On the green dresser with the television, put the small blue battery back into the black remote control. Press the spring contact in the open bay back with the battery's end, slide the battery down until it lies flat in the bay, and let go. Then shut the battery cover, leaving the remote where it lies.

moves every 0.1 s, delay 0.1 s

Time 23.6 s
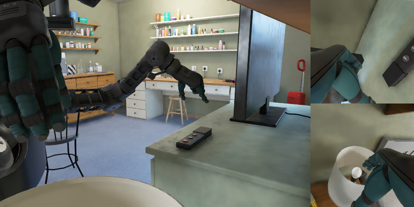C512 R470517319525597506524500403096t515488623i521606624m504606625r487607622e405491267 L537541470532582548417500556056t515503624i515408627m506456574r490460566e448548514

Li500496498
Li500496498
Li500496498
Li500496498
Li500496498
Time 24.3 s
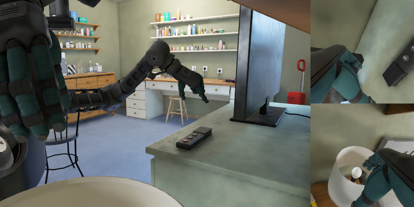C512 R470517319525597506524500403096t515488623i521606624m504606625r487607622e405491267 L537541470532582548417500556055t515502625i515408627m506456574r490460566e448548514

Li500496498
Li500496498
Li500496498
Li500496498
Li500496498
Li500496498
Li500496498
Li500495498
Li500495498
Li500495498
Li500496498
Li500496498
Li500496498
Li500496498
Li500496498
Li500496498
Li500496498
Li500496498
Li500496498
Li500495498
Li500495498
Li500495498
Li500496498
Li500496498
Li500496498
Li500496498
Li500496498
Li500496498
Li500496498
Li500496498
Li500496498
Li500495498
Li500495498
Li500495498
Li500496498
Li500496498
Li500496498
Li500496498
Li500496498
Li500496498
Li500496498
Li500496498
Li500495498
Li500495498
Li499495498
Li499496498
Li500496498
Li500494498
Li500494498
Li500496498
Li500497498
Li500497498
Li500496498
Li500496498
Li500496498
Li500496498
Li500496498
Li500496498
Li500496498
Li500496498
Li500496498
Li500496498
Li500495498
Li500495498
Li500495498
Li500496498
Li500496498
Li500496498
Li500496498
Li500496498
Li500496498
Li500496498
Li500496498
Li500496498
Li500495498
Li500495498
Li500495498
Li500496498
Li500496498
Li500496498
Li500496498
Li500496498
Li500496498
Li500496498
Li500496498
Li500496498
Li500495498
Li500495498
Li500495498
Li500496498
Li500496498
Li500496498
Li500496498
Li500496498
Li500496498
Li500496498
Li500496498
Li500496498
Li500495498
Li500495498
Li500495498
Li499496498
Li499496498
Li500496498
Li500494498
Li500494498
Li500496498
Li500497498
Li500497498
Li500496498
Li500496498
Li500496498
Li500496498
Li500496498
Li500496498
Li500496498
Li500496498
Li500495498
Li500495498
Li500495498
Li500496498
Li500496498
Li500496498
Li500496498
Li500496498
Li500496498
Li500496498
Li500496498
Li500496498
Li500495498
Li500495498
Li500495498
Li500496498
Li500496498
Li500496498
Li500496498
Li500496498
Li500496498
Li500496498
Li500496498
Li500496498
Li500495498
Li500495498
Li500495498
Li500496498
Li500496498
Li500496498
Li500496498
Li500496498
Li500496498
Li500496498
Li500496498
Li500496498
Li500495498
Li500495498
Li500495498
Li500496498
done
